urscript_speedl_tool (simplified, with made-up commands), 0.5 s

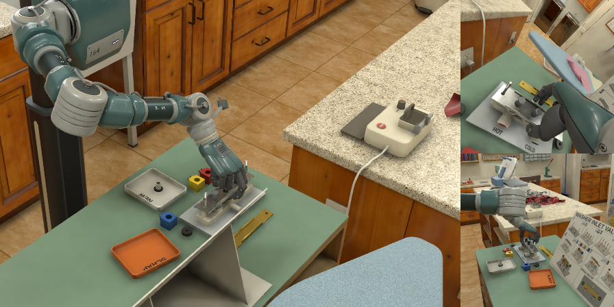R 51 1124 1376, 0 100 1, 80 1 -60, 49, tips 14 15 124, 24 78 126, 6 79 125, -10 40 66, -22 39 60. Base. Camera 2045, 3 59 80, 100 -5 0

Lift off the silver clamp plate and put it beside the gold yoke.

speedl(in_tool([0.000, 0.000, 0.000, 0.00, 0.00, 0.00]), a=5)
rq_move(194)
set_thumb([0.000, 0.006, 0.000])
set_index([0.000, -0.013, 0.000])
set_middle([0.000, -0.015, 0.000])
set_ring([0.000, 0.000, 0.000])
set_little([0.000, 0.000, 0.000])
set_base([0.000, 0.000, 0.000])
